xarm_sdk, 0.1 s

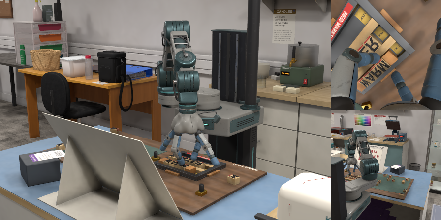R 508 280 68, 1 2 -100, 100 -3 1, 40, tips 0 -30 157, 119 0 143, 0 30 158, -118 0 143. Base. Camera 1594 1189 585, -71 -66 -24, -68 73 -1
arm.set_servo_cartesian([508.3, 279.8, 68.1, 179.5, -1.0, 88.4])
arm.set_gripper_position(214)
arm.move_thumb(0.0, -29.5, 157.3)
arm.move_index(118.5, 0.0, 142.9)
arm.move_middle(0.0, 29.8, 157.8)
arm.move_ring(-117.7, 0.0, 143.2)
base.move(0.0, 0.0, 0.0)

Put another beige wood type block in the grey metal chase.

arm.set_servo_cartesian([496.0, 235.7, 80.2, 179.4, -1.0, 83.4])
arm.set_gripper_position(215)
arm.move_thumb(0.0, -30.2, 157.5)
arm.move_index(122.4, 0.0, 139.2)
arm.move_middle(0.0, 30.1, 157.7)
arm.move_ring(-123.2, 0.0, 138.7)
